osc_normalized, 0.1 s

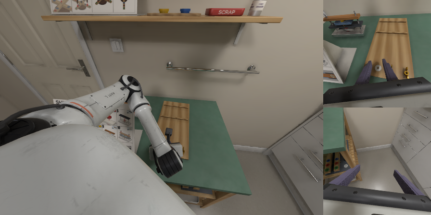R 395 -357 790, 70 12 -71, 17 -99 0, 128. L 362 255 850, 46 51 -73, 75 -67 0, 40. Base. Head 42 42. Camera 132 56 1377, 55 50 -67, 67 -74 0

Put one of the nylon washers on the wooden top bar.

[0.000, 0.000, 0.000, 0.000, 0.000, 0.000, -1.00, 0.001, 0.000, -0.054, 0.000, 0.000, 0.000, 0.44, 0.000, 0.000, 0.000, 0.000, 0.000]
